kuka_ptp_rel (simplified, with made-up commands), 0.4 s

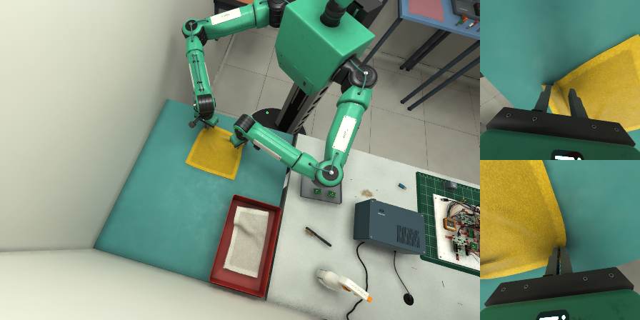R joints 74 28 -89 94 75 -87 43, 587 -103 24, -1 -4 -100, 39 -92 3, 4. L joints 74 32 -86 107 -100 89 159, 514 92 53, -7 -3 -100, 99 -9 -7, 36. Torso joints 631. Base. Camera 878 399 1020, -29 -23 -93, -79 61 10

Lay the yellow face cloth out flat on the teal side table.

R: GRIP(3.5)
L: PTP_REL {A1 6.12, A2 -8.46, A3 0.12, A4 -13.31, A5 1.01, A6 4.40, A7 -19.93}
